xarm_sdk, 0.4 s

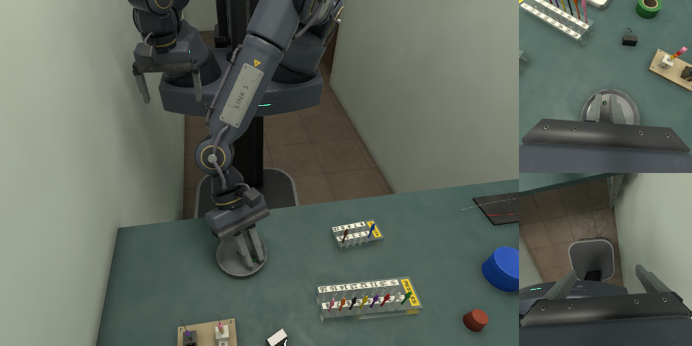R 260 -165 187, 0 0 -100, 0 -100 0, 110. L 601 5 20, 50 27 -82, 49 -87 1, 14. Camera 936 -3 599, -70 5 -71, 7 100 0
right.set_servo_cartesian([260.4, -165.3, 186.9, 179.9, 0.1, 0.0])
right.set_gripper_position(850)
left.set_servo_cartesian([600.9, 4.9, 20.4, 179.4, -34.7, 29.9])
left.set_gripper_position(109)

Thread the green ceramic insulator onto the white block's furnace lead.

right.set_servo_cartesian([260.5, -165.4, 186.9, 179.9, 0.1, 0.0])
left.set_servo_cartesian([600.9, 4.9, 20.0, 179.3, -34.8, 29.9])
left.set_gripper_position(55)
